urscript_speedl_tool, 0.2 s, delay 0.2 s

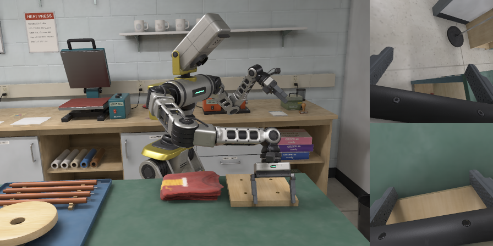R 274 523 984, -1 89 -45, -100 1 3, 110. L 490 313 1644, 62 61 -49, -29 -41 -87, 110. Base. Camera 553, -1 25 97, 100 3 0

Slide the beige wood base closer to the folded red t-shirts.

speedl(in_tool([0.034, 0.003, -0.078, 0.03, 0.01, -0.05]), a=5) # right
rq_move(0) # right
speedl(in_tool([0.000, 0.000, 0.000, 0.00, 0.00, 0.00]), a=5) # left
rq_move(0) # left
set_base([0.000, 0.000, 0.00])
